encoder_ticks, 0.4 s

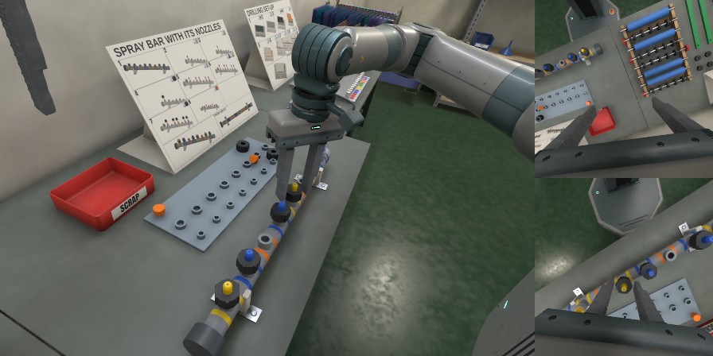R joints 89 42 -82 130 -87 96 -66, 460 -168 89, 0 0 -100, 44 90 0, 45. L joints 125 37 -103 92 -62 98 -126, 593 221 320, 0 0 -100, 0 100 0, 128. Torso joints 563. Base. Camera 243 244 470, 45 -65 -61, -77 -63 10
3057,2526,1110,3524,1060,3136,1298,45,3468,2469,881,3096,1339,3163,614,128,563,0,0,2048

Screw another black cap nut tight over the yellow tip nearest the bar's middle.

3055,2525,1123,3520,1069,3144,605,45,3472,2467,882,3090,1342,3168,612,128,558,0,0,2048
